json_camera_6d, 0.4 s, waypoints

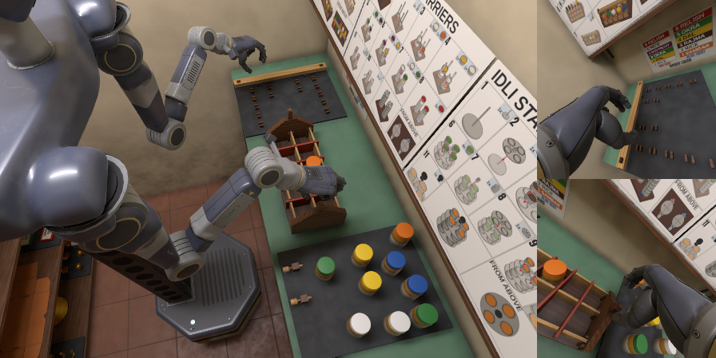R 137 33 845, 20 50 84, 95 -30 -6, 58, tips 15 10 124, 24 83 125, 6 83 125, -10 40 66, -22 39 60. L -46 -407 1140, 31 41 86, -70 71 -9, 45, tips 15 -17 124, 24 -77 125, 6 -77 125, -10 -41 66, -22 -39 59. Base. Camera 944, -6 -52 -85
{"right": {"position": [0.137, 0.033, 0.845], "rotation": [-0.221, -0.815, 0.536, 0.954, -0.296, -0.056], "gripper": 0.058, "thumb": [0.015, 0.010, 0.124], "index": [0.024, 0.083, 0.125], "middle": [0.006, 0.083, 0.125], "ring": [-0.010, 0.040, 0.066], "little": [-0.022, 0.039, 0.060]}, "left": {"position": [-0.046, -0.407, 1.140], "rotation": [0.642, 0.578, -0.504, -0.703, 0.705, -0.087], "gripper": 0.045, "thumb": [0.015, -0.017, 0.124], "index": [0.024, -0.077, 0.125], "middle": [0.006, -0.077, 0.125], "ring": [-0.010, -0.041, 0.066], "little": [-0.022, -0.039, 0.059]}, "base": [0.000, 0.000, 0.000]}

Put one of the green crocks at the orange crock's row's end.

{"right": {"position": [0.146, 0.163, 0.798], "rotation": [-0.232, -0.819, 0.525, 0.953, -0.299, -0.045], "gripper": 0.058, "thumb": [0.015, 0.010, 0.124], "index": [0.024, 0.083, 0.125], "middle": [0.006, 0.084, 0.125], "ring": [-0.010, 0.040, 0.066], "little": [-0.021, 0.039, 0.059]}, "left": {"position": [-0.046, -0.407, 1.140], "rotation": [0.642, 0.578, -0.504, -0.703, 0.706, -0.086], "gripper": 0.045, "thumb": [0.015, -0.017, 0.124], "index": [0.024, -0.077, 0.125], "middle": [0.006, -0.077, 0.125], "ring": [-0.010, -0.041, 0.067], "little": [-0.022, -0.039, 0.060]}, "base": [0.000, 0.000, 0.000]}
